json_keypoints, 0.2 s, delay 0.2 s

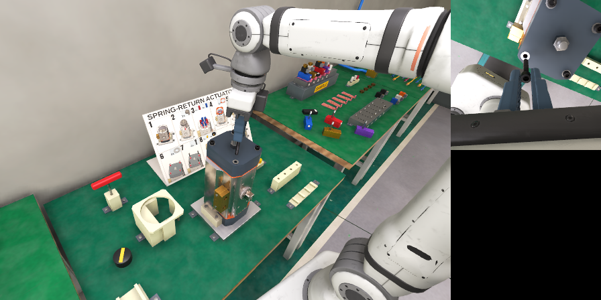R 409 94 1116, 0 0 -100, 65 -76 0, 12. Base. Camera 59 390 1451, 61 -46 -65, -54 -84 8
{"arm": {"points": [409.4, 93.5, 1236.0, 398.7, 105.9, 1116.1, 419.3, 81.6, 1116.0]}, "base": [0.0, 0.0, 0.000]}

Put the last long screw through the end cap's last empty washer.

{"arm": {"points": [409.3, 93.5, 1215.2, 401.5, 102.2, 1095.2, 415.7, 85.4, 1095.1]}}
